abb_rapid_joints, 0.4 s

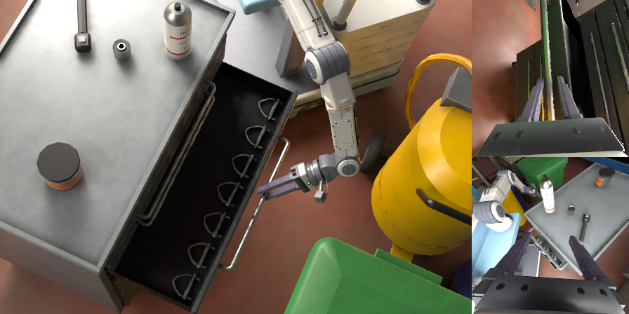R joints 1 7 93 47 91 90, 618 -11 535, -12 73 -67, 99 0 -17, 80. L joints 95 89 56 67 74 106, 452 691 36, 89 -7 -44, 39 -38 84, 28. Torso joints 695. Camera 857 1171 1999, -18 -29 -94, -93 35 7
T_ROB_R: MoveAbsJ [0.6,6.6,93.0,46.8,90.6,89.7], vmax, fine, tool0;
T_ROB_R: g_MoveTo 80.0;
T_ROB_L: MoveAbsJ [94.9,88.8,56.0,66.9,74.0,106.2], vmax, fine, tool0;
T_ROB_L: g_MoveTo 27.8;
Set_torso [694.9];

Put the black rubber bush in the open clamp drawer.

T_ROB_L: MoveAbsJ [97.3,86.5,58.2,65.7,74.9,105.1], vmax, fine, tool0;
